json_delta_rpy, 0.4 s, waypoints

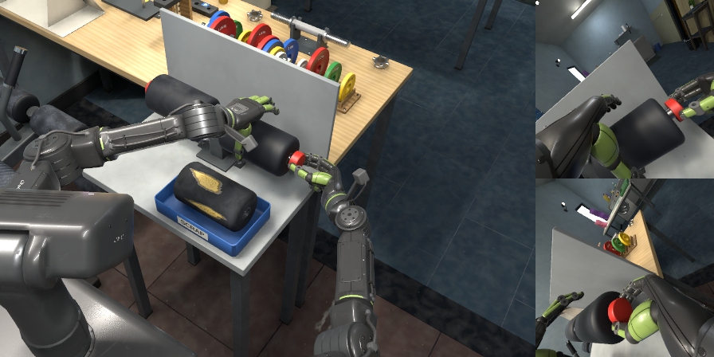R 690 32 115, 5 100 0, 93 -5 -35, 39, tips 16 18 124, 24 73 125, 5 73 126, -10 43 56, -22 42 51. L 680 144 157, 35 -4 -94, -93 7 -35, 96, tips 15 24 116, 21 -118 117, 4 -118 118, -13 -119 115, -28 -116 94. Base. Camera -87 -326 1011, 58 33 -75, 53 -85 3

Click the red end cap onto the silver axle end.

{"right": {"position": {"x": 0.0, "y": 5.9, "z": 0.1}, "grip": 0.26, "thumb": {"thumb_x": 4.0, "thumb_y": 42.8, "thumb_z": -16.5}, "index": {"index_x": -2.7, "index_y": -22.9, "index_z": -7.0}, "middle": {"middle_x": 0.0, "middle_y": -21.4, "middle_z": -8.6}, "ring": {"ring_x": -0.2, "ring_y": -0.2, "ring_z": -0.1}, "little": {"little_x": 0.7, "little_y": -0.8, "little_z": 0.7}}, "left": {"rotation": {"roll": 0.1, "pitch": 0.0, "yaw": 0.0}, "thumb": {"thumb_x": -0.1, "thumb_y": -0.1, "thumb_z": 0.0}, "index": {"index_x": 0.1, "index_y": 0.1, "index_z": 0.1}, "middle": {"middle_x": 0.1, "middle_y": 0.3, "middle_z": 0.5}, "ring": {"ring_x": 0.2, "ring_y": 0.5, "ring_z": 0.0}, "little": {"little_x": 0.1, "little_y": 0.4, "little_z": 0.3}}, "base": {"forward": 0.0, "left": 0.1, "turn_left": 0.0}}
